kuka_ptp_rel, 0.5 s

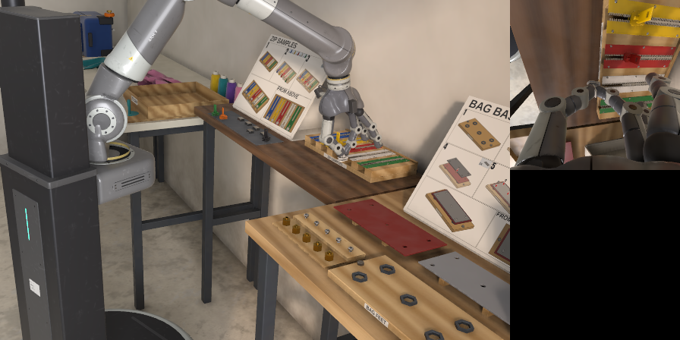R joints 38 27 -7 91 -7 61 -44, 528 -414 916, 18 -7 -98, 91 -37 20, 0, tips 0 -10 174, 30 95 176, 0 8 178, -30 95 177. Torso joints 620. Camera -727 -1152 1406, 72 59 -37, 65 -76 5

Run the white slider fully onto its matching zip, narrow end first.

PTP_REL {A1 0.01, A2 0.76, A3 0.07, A4 -1.24, A5 0.13, A6 0.01, A7 0.05}
